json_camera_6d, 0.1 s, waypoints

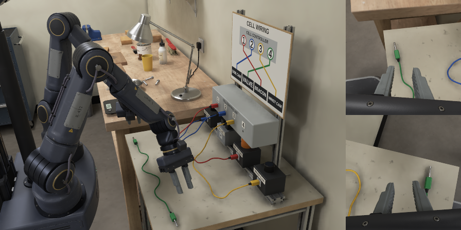R 39 237 1105, 32 95 3, -82 29 -49, 31. L -162 24 1419, 5 51 86, 100 -9 -1, 31. Base. Camera 801, -5 -89 -45
{"right": {"position": [0.039, 0.237, 1.105], "rotation": [0.473, -0.133, -0.871, -0.821, 0.292, -0.490], "gripper": 0.031}, "left": {"position": [-0.162, 0.024, 1.419], "rotation": [-0.073, -0.853, 0.517, 0.996, -0.089, -0.007], "gripper": 0.031}, "base": [0.000, 0.000, 0.000]}

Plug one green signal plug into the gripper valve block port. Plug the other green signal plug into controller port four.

{"right": {"position": [-0.008, 0.255, 1.101], "rotation": [0.293, -0.081, -0.953, -0.930, 0.208, -0.303], "gripper": 0.031}, "left": {"position": [-0.165, 0.066, 1.478], "rotation": [-0.275, -0.847, 0.455, 0.954, -0.180, 0.241], "gripper": 0.031}, "base": [0.000, 0.000, 0.000]}
